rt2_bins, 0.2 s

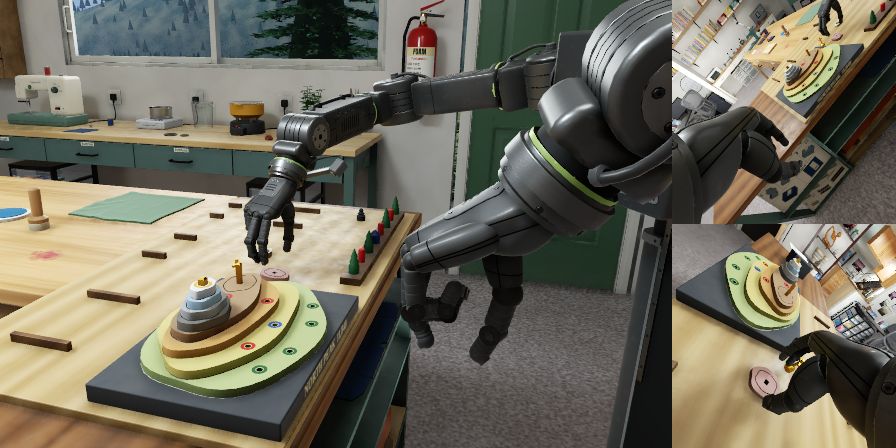R 563 -188 59, 0 0 -100, 74 68 0, 51, tips 13 8 105, 20 71 105, 5 71 105, -8 34 56, -18 33 50. L 508 345 182, 0 0 -100, -73 68 0, 14, tips 12 -21 104, 13 -58 106, 6 -37 62, -8 -34 55, -18 -33 50. Base. Camera 663 649 366, -22 -93 -30, -97 23 1

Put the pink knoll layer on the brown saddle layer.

0 129 128 115 128 128 128 94 128 128 128 128 128 128 128 128 128 128 128 128 128 128 128 128 128 128 128 128 128 211 128 128 128 128 128 128 128 128 128 128 128 128 128 128 128 128 128 128
